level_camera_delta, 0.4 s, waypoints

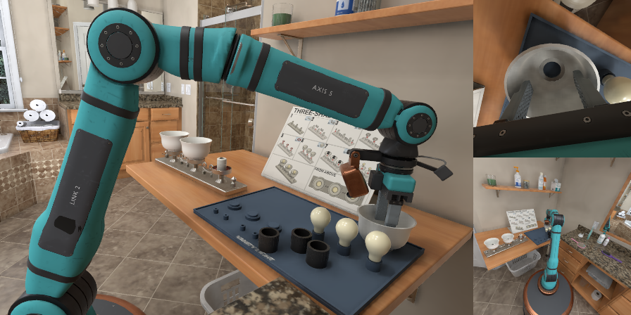R 342 289 575, 0 100 0, -22 0 -97, 63. Base. Camera 1156, 1 26 97, 100 -5 0

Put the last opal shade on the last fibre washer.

R500502500500500500511
